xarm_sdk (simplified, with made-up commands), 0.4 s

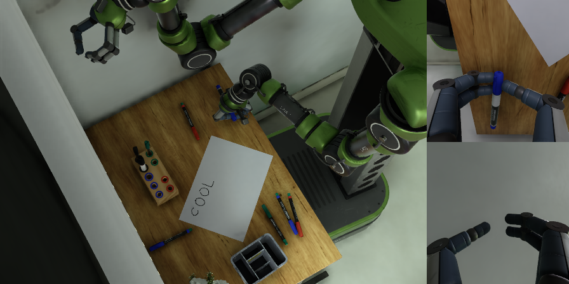R 675 -192 669, 78 57 -26, -49 82 31, 22, tips 0 -20 130, 12 19 130, -12 19 130. L 305 -175 17, -1 -1 -100, 100 -1 -1, 10, tips 0 14 128, 12 -13 130, -12 -13 130. Base. Camera 680 572 1962, -14 -33 -93, -91 40 -1
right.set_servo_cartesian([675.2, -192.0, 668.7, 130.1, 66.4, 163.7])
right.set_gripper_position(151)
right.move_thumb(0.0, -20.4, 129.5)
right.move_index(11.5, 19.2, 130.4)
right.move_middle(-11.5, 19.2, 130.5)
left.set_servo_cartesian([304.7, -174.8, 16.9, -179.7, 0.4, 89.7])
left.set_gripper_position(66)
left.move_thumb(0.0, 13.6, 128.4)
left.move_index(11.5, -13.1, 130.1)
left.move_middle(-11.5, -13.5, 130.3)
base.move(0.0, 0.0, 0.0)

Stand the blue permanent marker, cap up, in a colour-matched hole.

right.set_servo_cartesian([675.3, -192.0, 668.6, 130.2, 66.4, 163.8])
right.set_gripper_position(155)
right.move_thumb(0.0, -20.5, 129.7)
right.move_index(11.5, 19.4, 130.6)
right.move_middle(-11.5, 19.8, 130.6)
left.set_servo_cartesian([328.6, -169.4, 58.8, -162.6, 8.9, 111.8])
left.set_gripper_position(0)
left.move_thumb(0.0, 8.6, 125.3)
left.move_index(11.5, -8.9, 128.1)
left.move_middle(-11.5, -9.3, 127.9)
